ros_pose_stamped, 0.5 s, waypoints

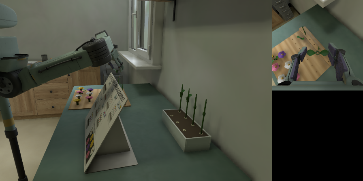R 686 413 240, 37 44 -82, 76 -65 0, 65. Base. Camera 565 -778 465, 20 93 -31, 98 -21 2
pose: {position: {x: 0.6862, y: 0.4134, z: 0.2403}, orientation: {x: -0.865, y: -0.400, z: -0.275, w: 0.129}}
gripper: {position: 0.0652}
base: {forward: 0.0000, left: 0.0000, turn_left: 0.000}

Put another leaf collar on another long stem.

pose: {position: {x: 0.7586, y: 0.2907, z: 0.2743}, orientation: {x: -0.932, y: -0.199, z: -0.296, w: 0.060}}
gripper: {position: 0.0621}
base: {forward: -0.0001, left: -0.0001, turn_left: 0.000}
